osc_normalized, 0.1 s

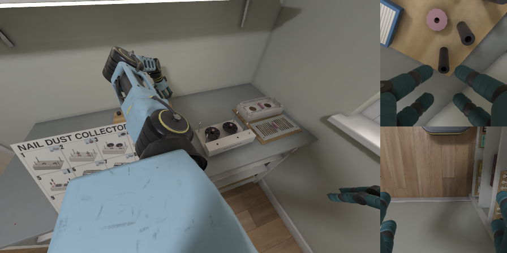R 410 -22 275, 0 0 -100, 0 100 0, 112, tips 19 -66 131, 19 66 131, -19 66 131, -19 -66 131. L 135 797 78, 19 12 -97, -54 84 0, 23, tips 19 20 131, 19 -19 131, -19 -19 131, -19 19 131. Base. Head 72 49. Camera 75 77 579, 20 63 -75, 95 -30 0

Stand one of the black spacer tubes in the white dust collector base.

[0.000, 0.000, 0.000, 0.000, 0.000, 0.000, -1.00, 0.000, 0.000, 0.000, 0.000, 0.000, 0.000, 0.000, 0.000, 0.000, 0.000, 0.000, 0.000, 0.004, 0.004, -0.035, 0.000, 0.000, 0.000, 0.59, 0.000, 0.000, 0.000, 0.000, 0.000, 0.000, 0.000, 0.000, 0.000, 0.000, 0.000, 0.000, 0.000, 0.000, 0.000, 0.000, 0.000]
